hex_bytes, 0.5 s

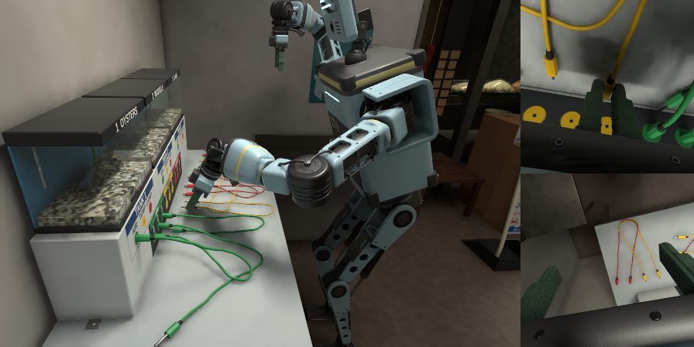R 83 144 1387, 0 100 0, 7 0 -100, 110. L -204 510 846, -49 87 -2, 3 -1 -100, 11. Base. Camera 545, 1 42 91, 100 -3 0

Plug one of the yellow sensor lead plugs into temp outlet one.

80080080080080080000070988D8167C07F7786FEE800800800
